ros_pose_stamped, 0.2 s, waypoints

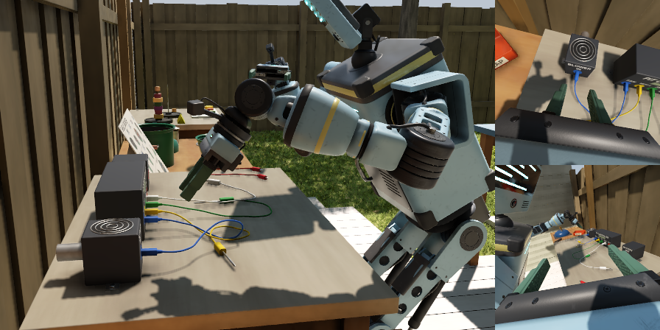R 326 -339 1156, 35 93 -7, 94 -35 6, 110. L 647 452 1009, 62 0 -79, 0 -100 -1, 40. Base. Camera 688 1341 1281, -17 -96 -25, -99 17 0
right_pose: {position: {x: 0.3264, y: -0.3388, z: 1.1564}, orientation: {x: -0.589, y: -0.435, z: -0.572, w: 0.370}}
right_gripper: {position: 0.1100}
left_pose: {position: {x: 0.6474, y: 0.4517, z: 1.0090}, orientation: {x: -0.946, y: 0.002, z: -0.325, w: 0.002}}
left_gripper: {position: 0.0398}
base: {forward: 0.0000, left: 0.0000, turn_left: 0.000}

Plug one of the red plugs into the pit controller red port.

right_pose: {position: {x: 0.3312, y: -0.3335, z: 1.1540}, orientation: {x: -0.583, y: -0.451, z: -0.564, w: 0.371}}
left_pose: {position: {x: 0.6475, y: 0.4518, z: 1.0089}, orientation: {x: -0.946, y: 0.003, z: -0.325, w: 0.001}}
base: {forward: 0.0002, left: 0.0000, turn_left: 0.000}
